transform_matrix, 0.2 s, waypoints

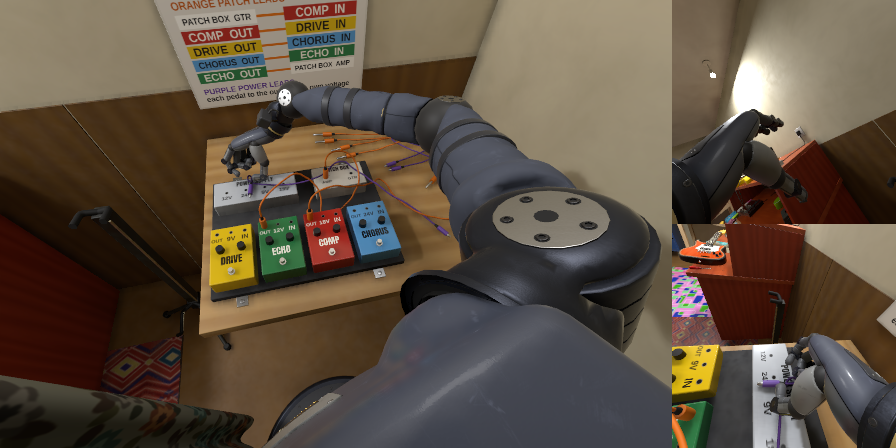R 613 -223 80, -23 38 -90, 85 53 1, 18, tips 17 23 106, 17 70 108, 7 43 74, -10 40 66, -22 39 59. L 521 285 298, 87 0 -50, -50 0 -87, 96, tips 15 12 123, 21 -106 124, 4 -106 125, -13 -107 122, -28 -104 102. Base. Head -42 55. Camera 103 -49 605, 42 -39 -82, -67 -74 0
right matrix: -0.476 0.850 -0.227 0.613 0.759 0.527 0.381 -0.223 0.443 0.009 -0.896 0.080; gripper: 0.018; thumb: 0.017 0.023 0.106; index: 0.017 0.070 0.108; middle: 0.007 0.043 0.074; ring: -0.010 0.040 0.066; little: -0.022 0.039 0.059
left matrix: -0.002 -0.498 0.867 0.521 -1.000 0.000 -0.003 0.285 0.002 -0.867 -0.498 0.298; gripper: 0.096; thumb: 0.015 0.012 0.123; index: 0.021 -0.106 0.124; middle: 0.004 -0.106 0.125; ring: -0.013 -0.107 0.122; little: -0.028 -0.104 0.102
base: 0.000 0.000 0.000
head: -0.741 0.964

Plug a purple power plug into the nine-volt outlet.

right matrix: -0.476 0.849 -0.228 0.623 0.759 0.528 0.381 -0.239 0.444 0.008 -0.896 0.105; thumb: 0.017 0.024 0.106; index: 0.017 0.071 0.107; little: -0.021 0.039 0.059
left matrix: -0.002 -0.499 0.867 0.521 -1.000 -0.001 -0.003 0.285 0.002 -0.867 -0.499 0.298
